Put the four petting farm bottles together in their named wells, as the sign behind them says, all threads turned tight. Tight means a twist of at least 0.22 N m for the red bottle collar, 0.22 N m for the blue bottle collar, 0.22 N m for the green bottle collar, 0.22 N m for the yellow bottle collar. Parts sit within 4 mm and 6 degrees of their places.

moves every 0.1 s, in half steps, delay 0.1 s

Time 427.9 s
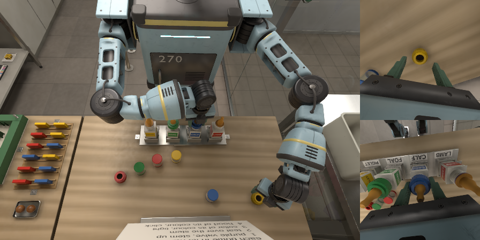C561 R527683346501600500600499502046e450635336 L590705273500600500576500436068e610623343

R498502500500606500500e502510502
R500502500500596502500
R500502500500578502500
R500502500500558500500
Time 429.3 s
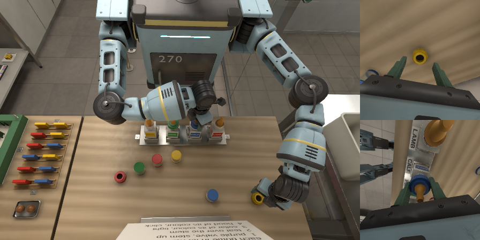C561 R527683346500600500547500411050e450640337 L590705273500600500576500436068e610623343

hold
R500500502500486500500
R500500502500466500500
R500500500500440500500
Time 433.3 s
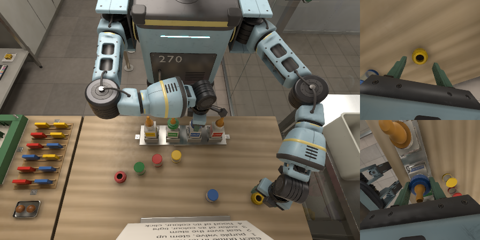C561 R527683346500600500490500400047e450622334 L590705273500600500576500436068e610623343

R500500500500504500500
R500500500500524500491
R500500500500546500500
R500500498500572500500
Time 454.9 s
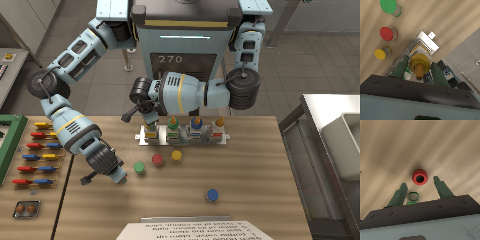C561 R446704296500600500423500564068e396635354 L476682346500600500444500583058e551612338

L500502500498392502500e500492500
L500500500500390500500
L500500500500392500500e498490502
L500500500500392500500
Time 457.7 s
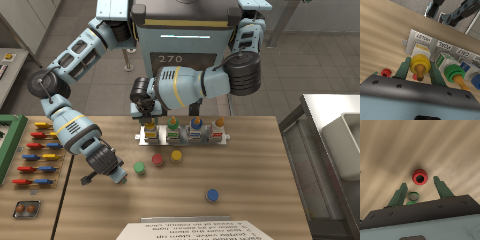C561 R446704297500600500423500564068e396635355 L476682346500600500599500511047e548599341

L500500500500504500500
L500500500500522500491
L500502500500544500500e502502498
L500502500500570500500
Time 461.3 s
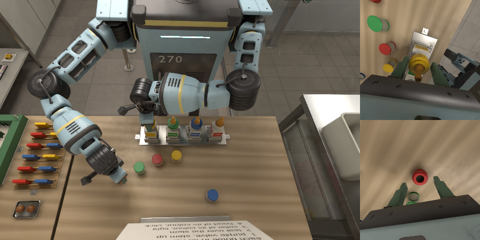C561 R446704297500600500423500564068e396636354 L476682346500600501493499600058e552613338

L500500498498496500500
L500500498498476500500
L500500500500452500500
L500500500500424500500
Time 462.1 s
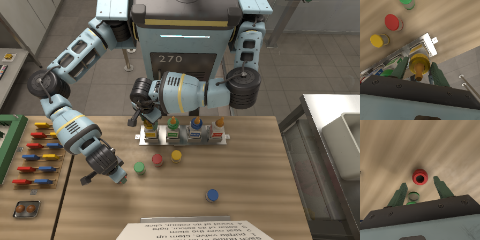C561 R446704296500600500423500564068e396635355 L476682346500600500419500559058e551612338

L500500500500392500500
L500500500498392500500
L500498500498392502500e498490502
L500500500498392502500
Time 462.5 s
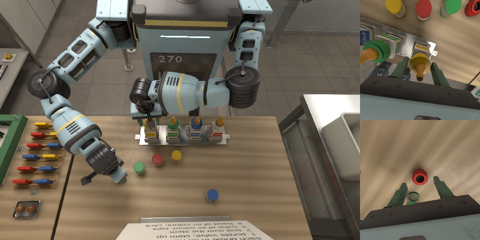C561 R446704297500600500423500564068e396635354 L476682346500600500402500481058e551611338

L500500500500392500500e498488502
L500502500500390500500
L500500498498390502500
L500500500498390502500e498488502
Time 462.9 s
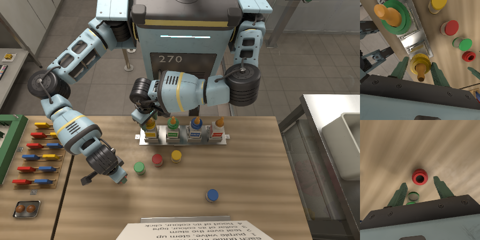C561 R446704297500600500423500564068e396636355 L476683346500600500447500415058e550609339

L502500500500392500500
L500498500500394500500e496486502
L500500500500392502500
L500500500498390502500e496484504
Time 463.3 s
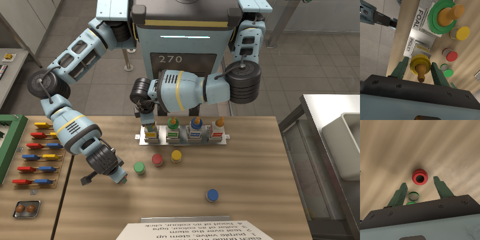C561 R446704297500600500423500564068e396636354 L476682346500600500526500404058e550606339

L500498500498390500500
L500500502500392500500e494484506
L500502500500396502500
L500498498498408502500
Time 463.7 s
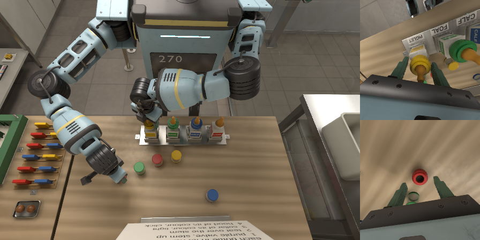C561 R446704297500600500423500564068e396635355 L476683346500600500589500454058e549603340

L500500500500428500500e496488504
L500500500500452500500
L500500500500470500500
L500500500500486500500
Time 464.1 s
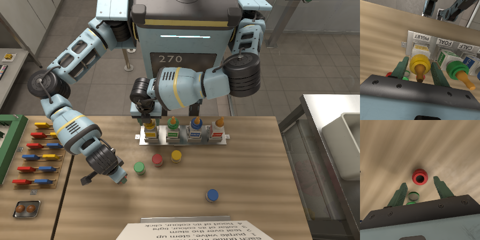C561 R446704297500600500423500564068e396635355 L476682346500600500600500500058e548600341

L500500500
hold
L500500500500500500481
hold
hold
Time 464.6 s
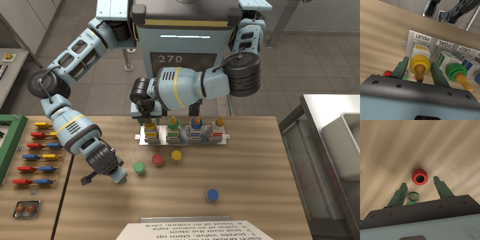C561 R446704297500600500423500564068e396635355 L476682346500600500600500504051e548600341

hold
L500500500500504500500
L500500500500524500492
L500500500500548500500
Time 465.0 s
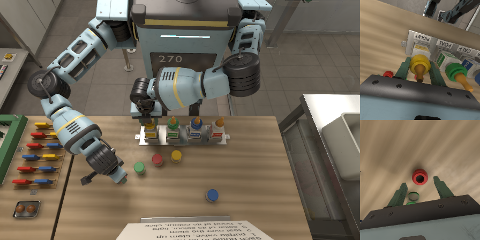C561 R446704297500600500423500564068e396635355 L476682346500600500600500503047e548600341

L500500500502576500500e504510496
L500500500502598500500
L500502500502606498500
L500502502500608498500e504514496
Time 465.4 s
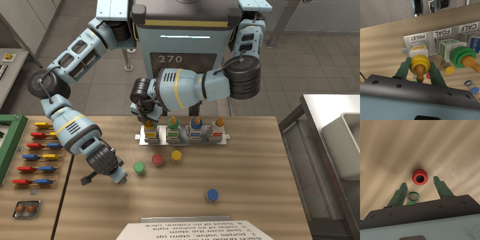C561 R446704297500600500423500564068e396636354 L476682346500600500587500451047e549603340

L500502502502608498500
L500502500502608498500e504512498
L500502500502610498500
L500502502502608498500
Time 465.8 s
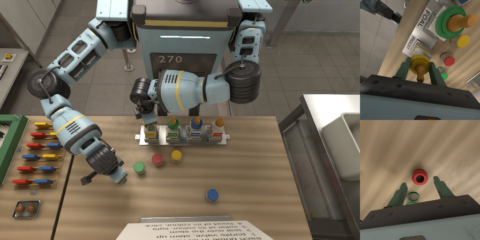C561 R446704297500600500423500564068e396635354 L476682346500600500523500403047e550606339

L502502502502608498500e502510498
L502502502502610498500
L500502502502608498500
L500502502502610498500e500508498
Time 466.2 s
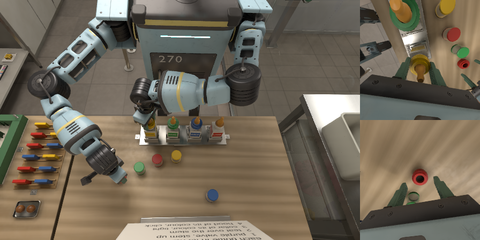C561 R446704297500600500423500564068e396635355 L476683346500600500445500417047e551609339

L500502502502608498500
L500502502502608498500
L502502502502608498500e502508500
L502502502502608498500
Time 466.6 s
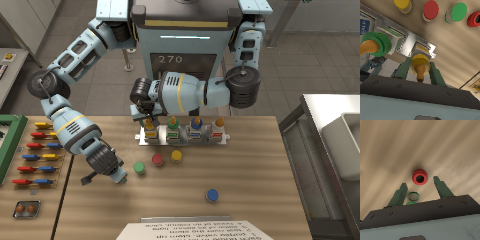C561 R446704297500600500423500564068e396636354 L475683346500600500401500485047e551611338

L502502502502608498500
L502502502502608496500e498504500
L502502500500610496500
L502502500500604498500
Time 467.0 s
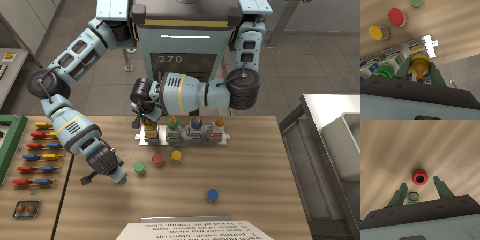C561 R446704297500600500423500564068e396636355 L475683346499600500422499562047e551612338

L502502500500590498500
L502502500500572498500e496498500
L502502500500550498500
L502502498500530498500
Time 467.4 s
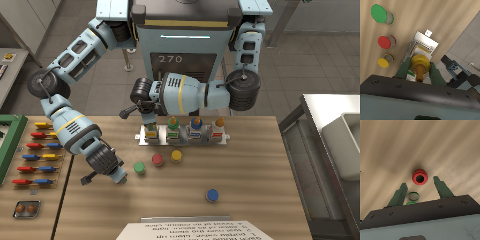C561 R446704297500600500423500564068e396636354 L476683346499600500478500598047e552614338

L502502498500514498500
hold
hold
L502502500498500498512
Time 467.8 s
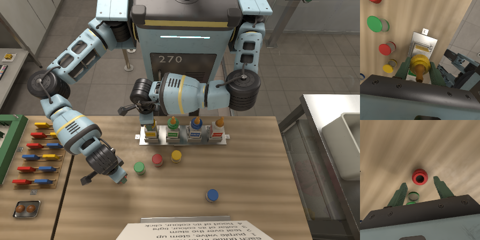C561 R446704297500600500423500564068e396636354 L476683346500600501493499600047e552614338

hold
hold
L498498500
L498498500500496500500
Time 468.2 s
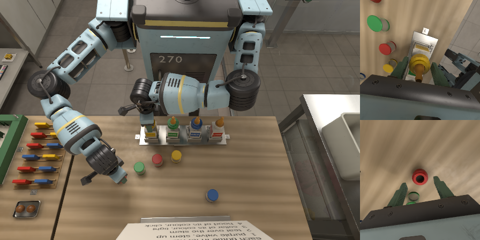C561 R446704297500600500423500564068e396636354 L476683346500600500493500600059e551614338

L500500500500476500500
L500500500500452500500
L500500500500424502500
L500500500498404502500e500492502
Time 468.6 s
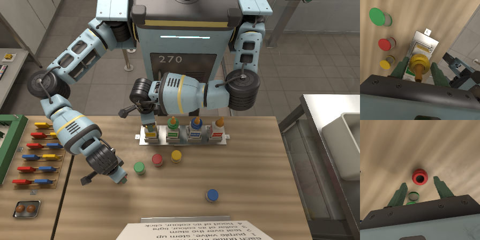C561 R446704297500600500423500564068e396636354 L476683346501600500474500597059e551614338

L500500500498392500500
L500500500500392500500e496490502
L500502500500390502500
L500500498498390500500
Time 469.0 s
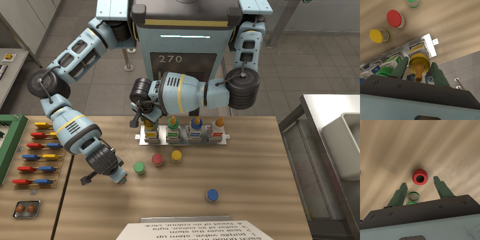C561 R446704297500600500423500564068e396635355 L476683346500600500414500551059e551612338

L500498500498392500500e498490502
L500500500498392500500
L500500500500390502500e498490500
L500502500500390502500
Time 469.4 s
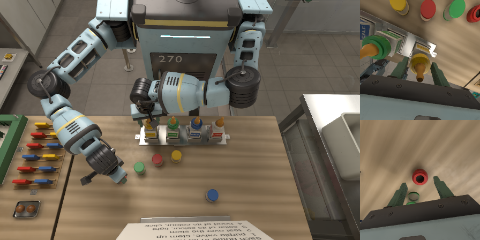C561 R446704296500600500423500564068e396635355 L476683346500600500404500472059e551611338

L502500498498392500500
L500498500498392500500e496486504
L500500502500392502500
L500500500500392502500
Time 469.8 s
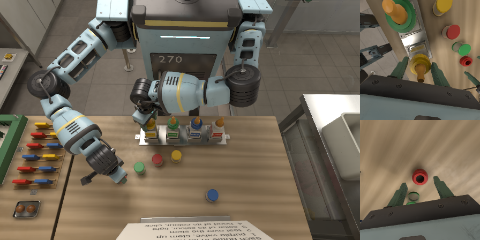C561 R446704296500600500423500564068e396635354 L476683346500600500456500410059e550609338

L500502500500392500500e496488502
L500500500500392500500
L500498500498392500500
L500498500498392500500e496484504
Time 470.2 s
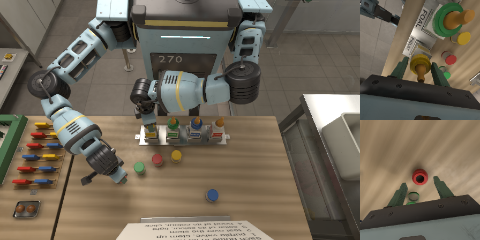C561 R446704297500600500423500564068e396636354 L476683346500600500536500407059e550606339

L500500500500392502500
L500500500500394502500e496484504
L500500500500408500500
L500500500498428500500
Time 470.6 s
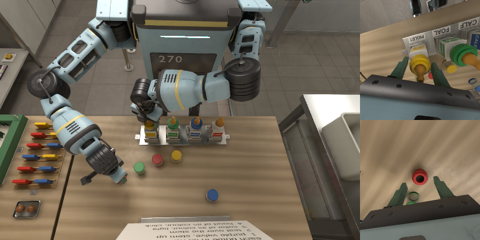C561 R446704297500600500423500564068e396636354 L476683346500600500593500463059e549603340

L500502500500452500500
L500500500500470500500
L500500500500486500500
hold
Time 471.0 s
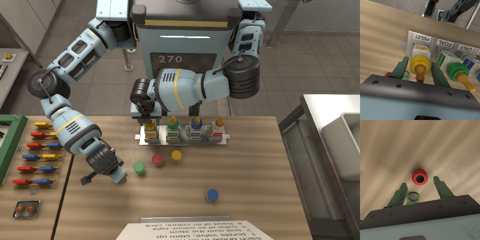C561 R446704297500600500423500564068e396636354 L476683346500600500600500502059e548602340

hold
L500500500500500500481
hold
hold
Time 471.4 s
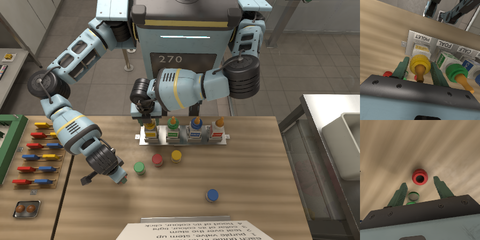C561 R446704297500600500423500564068e396635354 L476683346500600500600500504048e548602340

hold
L500500498500504500500
L500500498500522500492e500496500
L500500500500544500500
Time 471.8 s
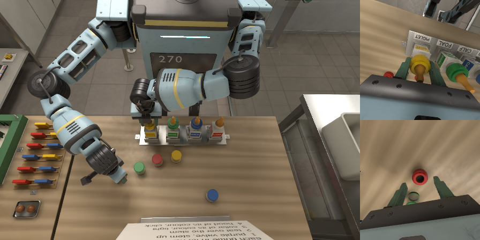C561 R446704297500600500423500564068e396635354 L476683346500600500600500501046e548602340

L500500500500570500500
L502500500500590500500
L502500500500598498500e504512498
L500500500500602498500
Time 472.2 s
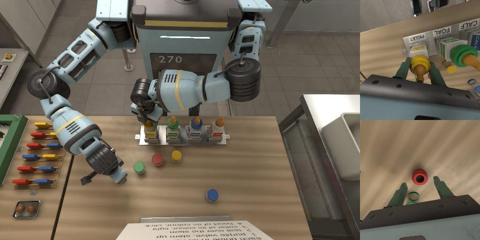C561 R446704297500600500423500564068e396636354 L476683346499600500585501447046e549604339

L500500500502600498500e500510500
L500502500502600498500
L500500502500600498500
L500500502500600498500e502510498
